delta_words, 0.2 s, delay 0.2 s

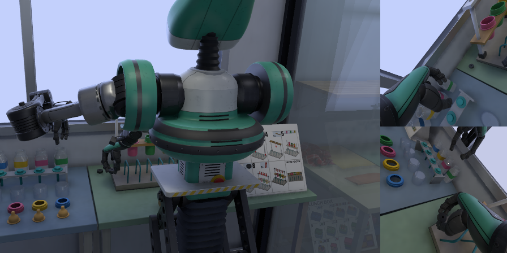R -277 636 1350, -1 100 0, -85 -1 53, 20, tips 15 28 124, 24 60 126, 6 64 125, -10 43 56, -22 42 51. L -492 537 1402, 1 100 -1, -11 0 -99, 44, tips 15 -17 124, 24 -76 125, 6 -76 125, -10 -40 67, -21 -39 60. Base. Camera 724, 2 31 95, 100 -6 0

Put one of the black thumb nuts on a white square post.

R right 56 up 75 away 53 cw 2 close 15t501513497i497492497m500496498r500500500l500500500 L right 0 open 1t500501500i500500500m500500500r500500499l500500499 B500500500
